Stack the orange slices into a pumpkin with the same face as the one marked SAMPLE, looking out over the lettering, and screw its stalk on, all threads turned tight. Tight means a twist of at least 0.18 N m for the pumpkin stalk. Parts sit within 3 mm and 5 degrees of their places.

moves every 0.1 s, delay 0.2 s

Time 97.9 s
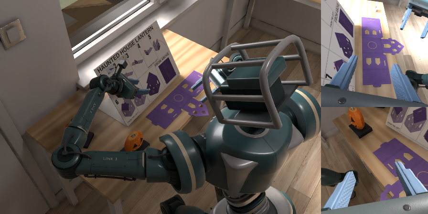C550 R538748479426558465458500591069e640751471 L482731475564558551563500422059e432703373

L500500501
hold
hold
hold
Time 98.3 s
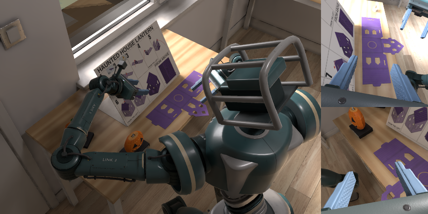C550 R538748478426558465458500591069e640751471 L482731474564558551563500422059e432703373

R492500495500498500528 L500496500500500500492
R481500488500496500500 L499492500
R465500479500492501500 L492494499500497500500
R452500471499489501500 L482500498499492501500
R444499466499487501500 L465505496498485501500
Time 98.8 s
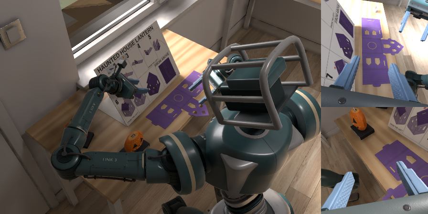C550 R533748475427558463454500589083e633752473 L482728474563558552563500422051e432702372

R442499464500486501500 L449507495498478502500
R441499464500486501500 L438508493497473502500
R441501464499486501500e435495494 L434508493497472502500
R443509465499487501500e439495488 L432509492497471502500
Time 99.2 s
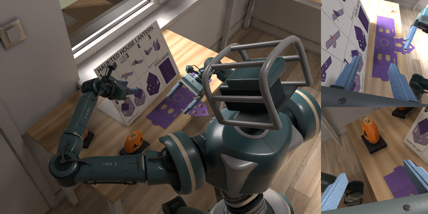C550 R510748461435556448438500578097e607751476 L465731473548560564580500440051e432702362

R448517467499488501500e446495484 L431509491497471501500
R460520476500491501500e460497485 L431509490496471501500
R474519485500494501500 L432510491496471501500
R487512493500497501500 L436511495496472501500
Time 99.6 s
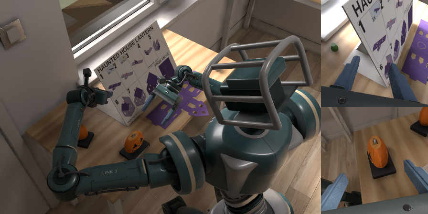C550 R487752447446555436424501565097e584749471 L437734469517564574597499478051e433702354

L442514501495476500500
L460521515494485499500
L480527531494494499500e494500541
L502530544495505500500e496502551
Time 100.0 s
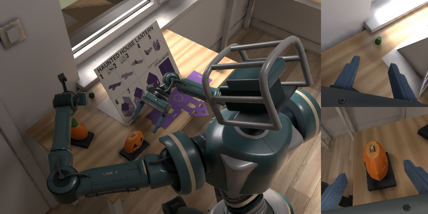C550 R482756445448554434421500562097e581749469 L411739469490569571599500514051e432702359

L516530550495512500500
L522532548496514500500
L520533541497512500500
L514536527498508500500
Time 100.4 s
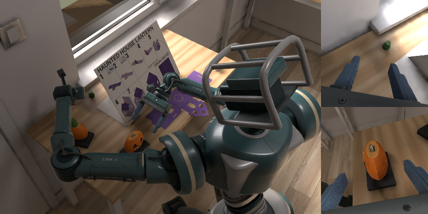C550 R482757445448554434422500562097e581749469 L412752486496575566600500506051e432705380

R500500500 L508537515499504500500
L503531505
L501521501500501500500
L500510500
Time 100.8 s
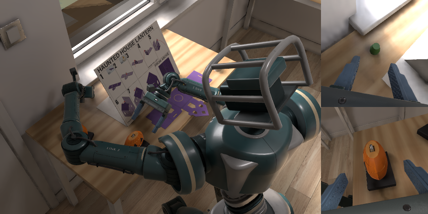C550 R482756445448554434422500562097e581749469 L417767496503577564600500496051e435711390

hold
hold
hold
hold
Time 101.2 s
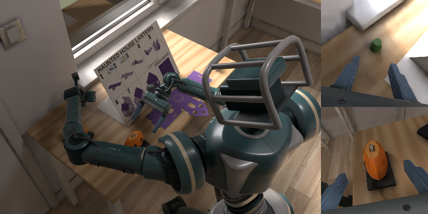C550 R482756445448554434422500562097e581749469 L417771496503577564600500496051e435712391

hold
L500500499
hold
L500500499
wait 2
R499507499 L500500507500500500491
R497516497 L501501516
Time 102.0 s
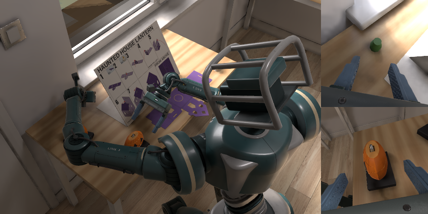C550 R482756445448554434422500562097e581749469 L417770496503577564600500496051e435712390

R495527494 L502507527
R494534492 L501513531
R494538492500499500500 L501520527
R494536492 L501523518
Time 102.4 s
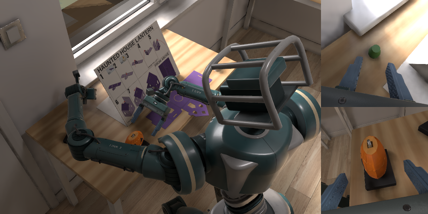C550 R481764443448554434422500562097e581752466 L418772504503577564600500496042e440715401

R495529493 L501520510
R496521495 L500514506
R498511498 L500507503
hold
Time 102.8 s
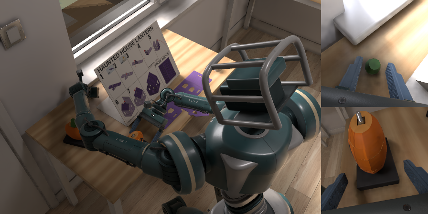C550 R478778440449554434421500561097e580755462 L418781511503577564600500496042e445720409

hold
R500500500500500500460 L500500500500500501460
R500500500500500500460
R500500500500500500460
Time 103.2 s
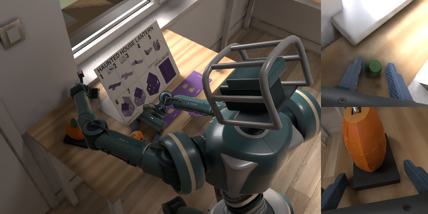C550 R478780440448554434421500561097e580755461 L418782511503577564600500496041e445720410

R500500500500500500460
R500500500500500499460
R500500500500500499490
R500500500500500500490
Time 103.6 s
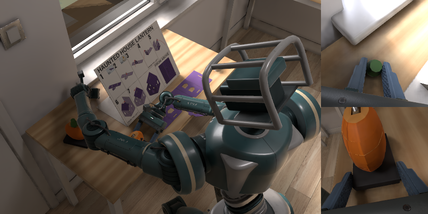C550 R478780440448554434421500561074e580755461 L418782511502577564600501496026e445720409

R500500500500500500490
hold
hold
R500500500
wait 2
L500493499
L499484495
L498470482500504500500
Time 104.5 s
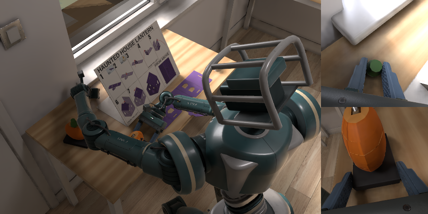C550 R478780440448554434421500561074e580755461 L418782511502577564600501496026e445720409

L496460466500509500500
L494452445500515499500
L494449427500519499500
L493447417500522499500
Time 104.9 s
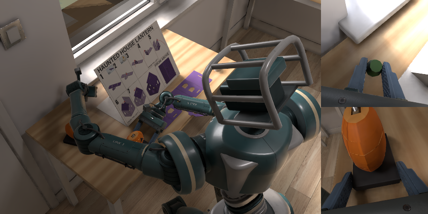C550 R478780440449554434421500561074e580755461 L417768502507577564599501488026e436712393

L494448415500524500500
L502454419500525500500
L514464426500525499500
L536477441500524499500
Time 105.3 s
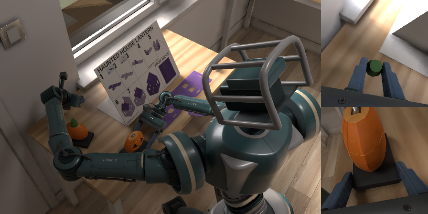C550 R478780440449554434421500561074e580755461 L414747468526576559591501458026e432706365

L556489455500524500500
L571500464499524500500
L577509468499524499500
L576520471500523499500
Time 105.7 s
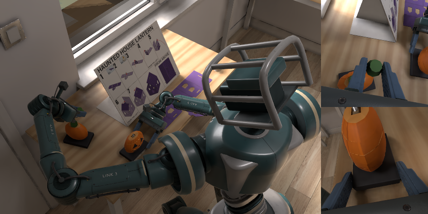C550 R478780440449554434421500561074e580755461 L430739445544577547572502431026e434703348

L570529473500522499500
L553527480500517499500
L535519487500511499500
L517510494
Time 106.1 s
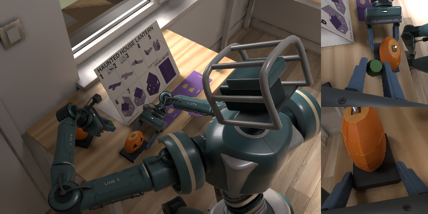C550 R478780440449554434421500561074e580755461 L460747433556576531548501412026e437702341

hold
hold
L500500500
hold
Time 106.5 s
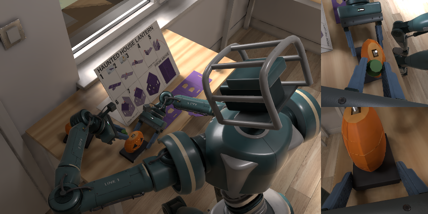C550 R478780440448554434421500561074e580755461 L466751431559576528542501409026e437702341

L503500501
L507501504
L513501507
L518502508
L517502507
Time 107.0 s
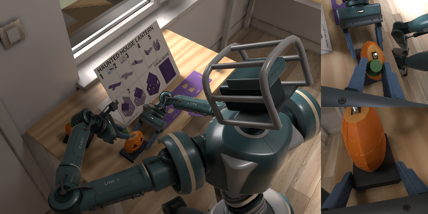C550 R478780440448554434421500561074e580755461 L469751432559576528542501409026e436702342

L512502505
L506503503
L502505501
L500506500
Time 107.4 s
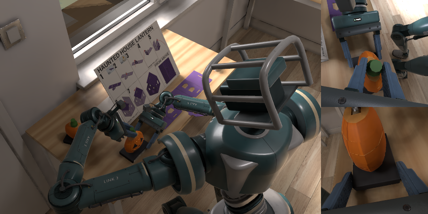C550 R478780440448554434421500561074e580755461 L475752434559576528542501409026e435703345

L500506500
L500505500500500501500
L500504500
hold
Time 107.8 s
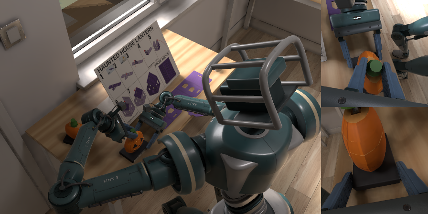C550 R478780440448554434421500561074e580755461 L475755434559576528542501409026e435704345

L500501500
hold
hold
L500501500500500500518
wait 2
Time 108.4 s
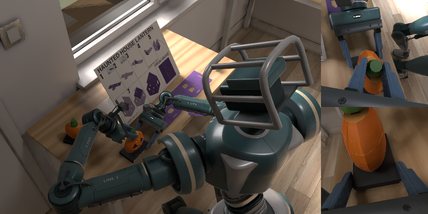C550 R478780440449554434421500561074e580755461 L475755434558576528542501409027e435704345

hold
L499500501500497500500
L499500501500492501500
L498500502498482503500
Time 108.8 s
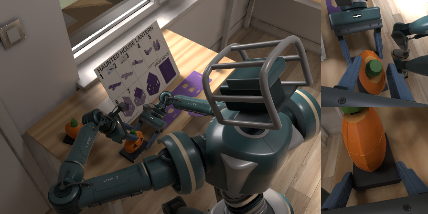C550 R478780440449554434421500561074e580755461 L475755434558576528542501409044e435704345

L497500503496471506500
L496501504494464506500
L496500503494461505500
L495500502493460504500
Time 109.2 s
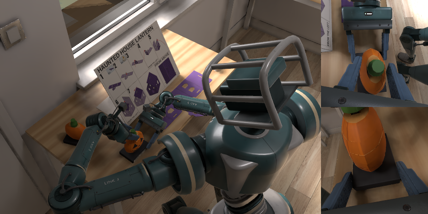C550 R478780440449554434421500561074e580755461 L474756435543581540568501426044e437701340

L495500502493459503500
L495501502492459502500
L496501500491458501500
L495500500491457500500
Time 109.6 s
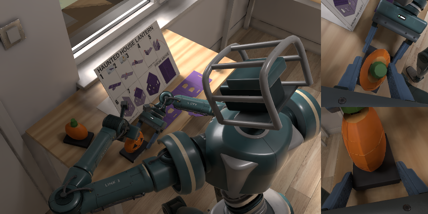C550 R478780440449554434421500561074e580755461 L472756436513587547597500474044e436702342

L497500499491456498500e489511543
L498500498492456497500
L499500497492457495500
L500501496493457494500
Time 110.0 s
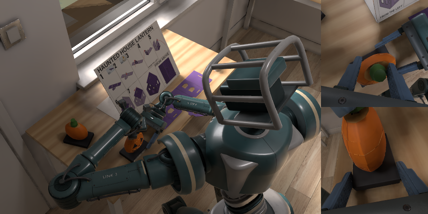C550 R478780440448554434421500561074e580755461 L471756436487593535594500534044e432707359

L501501496493457493500
L502501497494458492500
L503500498496458491500
L504500498498457491500e501500512
